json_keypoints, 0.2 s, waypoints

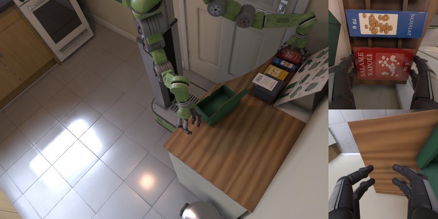R 441 -390 934, 33 -17 -93, 7 98 -16, 42, tips 18 -29 146, 18 29 147, -18 29 147, -18 -29 147. L 601 401 827, 0 1 -100, -100 -1 0, 126, tips 19 75 146, 18 -72 146, -18 -73 147, -18 73 146. Base. Camera 773 -762 1962, -42 31 -85, 75 64 -14
{"right": {"points": [401.2, -369.0, 1045.3, 438.4, -420.3, 938.8, 442.6, -359.5, 928.9], "thumb": [18.4, -28.9, 146.1], "index": [18.4, 28.9, 147.0], "middle": [-18.4, 29.3, 146.9], "ring": [-18.4, -28.7, 146.7]}, "left": {"points": [601.4, 400.1, 946.8, 528.4, 400.2, 826.8, 674.5, 401.9, 826.8], "thumb": [18.9, 74.8, 145.9], "index": [18.4, -71.6, 146.5], "middle": [-18.4, -72.7, 146.5], "ring": [-18.4, 73.1, 146.2]}, "base": [0.0, 0.0, 0.000]}

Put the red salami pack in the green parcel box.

{"right": {"points": [401.0, -369.0, 1045.3, 438.2, -420.2, 938.8, 442.4, -359.4, 929.0], "thumb": [18.4, -29.3, 146.2], "index": [18.4, 28.7, 147.2], "middle": [-18.4, 29.2, 146.1], "ring": [-18.4, -28.8, 147.0]}, "left": {"points": [601.3, 400.1, 947.0, 529.0, 400.2, 827.0, 673.7, 401.9, 827.0], "thumb": [18.9, 70.6, 146.0], "index": [18.4, -71.3, 147.4], "middle": [-18.4, -67.1, 146.5], "ring": [-18.4, 72.0, 146.1]}, "base": [0.0, -0.2, 0.000]}
